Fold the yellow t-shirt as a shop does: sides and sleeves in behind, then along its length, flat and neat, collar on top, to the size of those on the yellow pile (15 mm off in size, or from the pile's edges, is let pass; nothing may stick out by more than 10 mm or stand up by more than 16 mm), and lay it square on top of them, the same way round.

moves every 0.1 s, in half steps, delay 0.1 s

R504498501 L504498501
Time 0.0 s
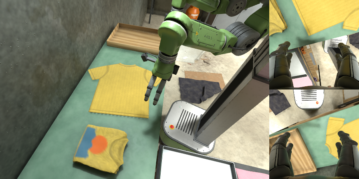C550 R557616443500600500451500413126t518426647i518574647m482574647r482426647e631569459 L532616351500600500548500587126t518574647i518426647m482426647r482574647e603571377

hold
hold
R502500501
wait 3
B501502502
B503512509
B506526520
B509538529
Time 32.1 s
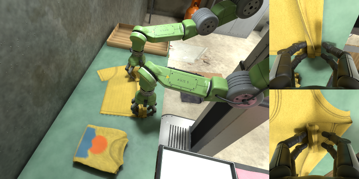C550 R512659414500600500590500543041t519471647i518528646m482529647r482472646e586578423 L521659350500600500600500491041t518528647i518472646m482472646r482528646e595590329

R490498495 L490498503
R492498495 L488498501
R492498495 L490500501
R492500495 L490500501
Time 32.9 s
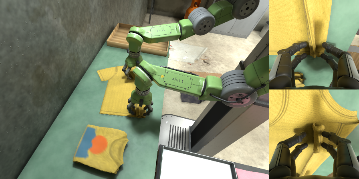C550 R508659412500600500590500543041t519471647i518528646m482528647r482472647e582577422 L516659350500600500600500491040t518528647i518472646m482472646r482528646e590590330

hold
R502498500
R498498498 L496498502
R494498496 L490498503
R492500495 L488500501
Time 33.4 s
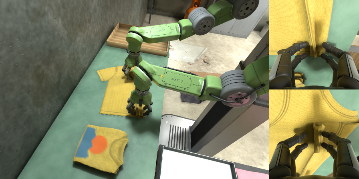C550 R507659412500600500590500543041t519471647i518528646m482528647r482472647e582577422 L516659351500600500600500491040t518528647i518472646m482472646r482528646e590590330

R490500495 L488500501
R492498495 L488500501
R492498495 L490498501
R494500496 L492500501
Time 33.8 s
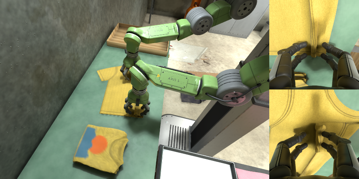C550 R505659410500600500590500543041t519471647i518528646m482528647r482472647e579577421 L512659351500600500600500491040t518528647i518472646m482472646r482528646e587590331

R492498497 L488498501
R492498495 L488500501
R492500495 L488500501
R492498495 L490500503
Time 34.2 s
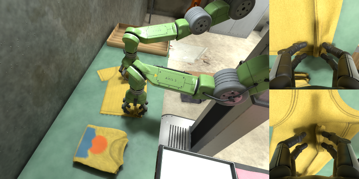C550 R503659410500600500590500543041t519471647i518528646m482528647r482472647e577576421 L510660351500600500600500491040t518528647i518472646m482472646r482528646e585590332

R492496497 L490498503
R496498498 L494498500
hold
hold
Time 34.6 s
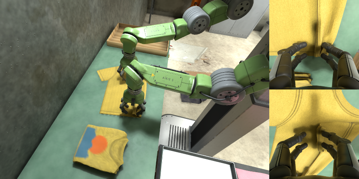C550 R501659409500600500590500543041t519471647i518528646m482528647r482472647e575576420 L508660351500600500600500491040t518528647i518472646m482472646r482528646e582590332

hold
hold
R498498498 L506500502
R494498496 L510500499
R492498495 L512498499
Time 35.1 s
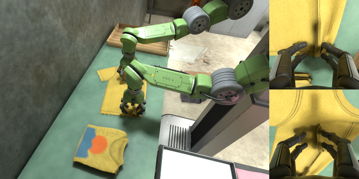C550 R501659408500600500590500543041t519471647i518528646m482528647r482472647e575576420 L508660351500600500600500491040t518528647i518472646m482472646r482528646e583590332

R492498495 L512498499
R492498495 L514500499
R492500497 L512500499
R492498497 L512498499
